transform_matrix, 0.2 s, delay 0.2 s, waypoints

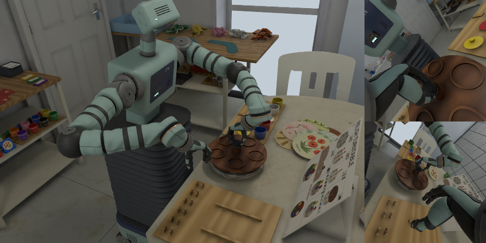R 420 -287 941, 0 0 -100, 51 86 0, 52, tips 13 7 105, 20 72 105, 5 72 105. L 462 -14 859, 0 0 -100, 99 -15 0, 25, tips 12 -20 104, 20 -56 105, 5 -58 105. Base. Camera 819 -1021 1637, -44 72 -53, 87 48 -7
right matrix: -0.861 0.509 -0.002 0.420 0.509 0.861 0.001 -0.287 0.002 -0.001 -1.000 0.941; gripper: 0.052; thumb: 0.013 0.007 0.105; index: 0.020 0.072 0.105; middle: 0.005 0.072 0.105
left matrix: 0.146 0.989 -0.003 0.462 0.989 -0.146 0.004 -0.014 0.004 -0.004 -1.000 0.859; gripper: 0.025; thumb: 0.012 -0.020 0.104; index: 0.020 -0.056 0.105; middle: 0.005 -0.058 0.105
base: 0.000 0.000 0.000

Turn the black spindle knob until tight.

right matrix: -0.861 0.509 -0.002 0.420 0.509 0.861 -0.001 -0.287 0.001 -0.002 -1.000 0.941; index: 0.021 0.072 0.105
left matrix: 0.092 0.996 0.002 0.462 0.996 -0.092 0.001 -0.013 0.001 0.002 -1.000 0.860; gripper: 0.027; thumb: 0.012 -0.019 0.104; index: 0.020 -0.058 0.105; middle: 0.005 -0.059 0.105
